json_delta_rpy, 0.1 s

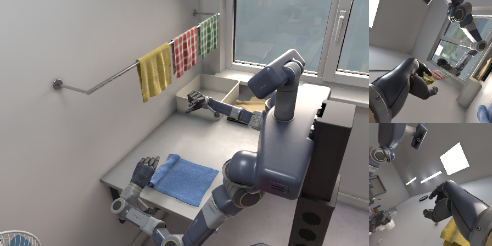R 492 -185 1097, 20 98 -1, -46 11 88, 19, tips 15 23 124, 15 71 126, 6 43 74, -10 41 66, -21 39 60. L 518 85 968, 24 -95 -18, 40 26 -88, 20, tips 15 -23 124, 15 -71 125, 6 -43 74, -10 -40 66, -21 -39 59. Base. Camera -112 825 1808, 44 -70 -56, -87 -49 -7

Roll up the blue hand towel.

{"right": {"position": {"x": 3.4, "y": 2.7, "z": -6.9}, "rotation": {"roll": -0.2, "pitch": 7.8, "yaw": -1.5}}, "left": {"position": {"x": 2.3, "y": -3.6, "z": -3.2}, "rotation": {"roll": 0.3, "pitch": 9.0, "yaw": 0.3}}}
